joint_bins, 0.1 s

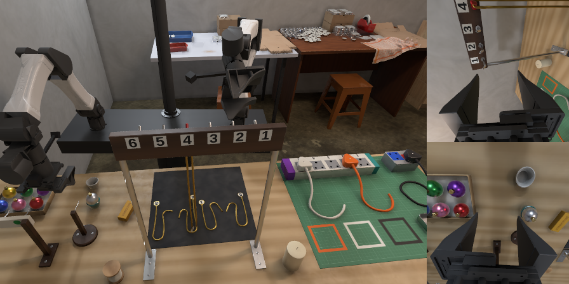R joints 0 28 91 61 90 0, 400 -300 99, -1 0 -100, -1 100 0, 75. L joints 16 -34 124 18 116 100, 409 238 389, 94 19 -28, -27 -9 -96, 74. Camera 979 185 734, -78 1 -63, 1 100 1

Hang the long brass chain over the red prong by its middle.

128 128 128 128 128 128 255 128 128 128 128 128 128 252
